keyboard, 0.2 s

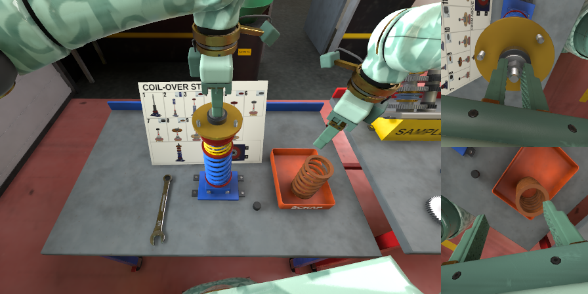R 242 331 291, -8 99 7, 64 0 77, 70. L -6 269 307, 0 100 1, 0 1 -100, 18. Base. Head -10 53. Camera 639, 0 80 60, 100 0 0

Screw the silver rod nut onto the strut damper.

L> e24 x18
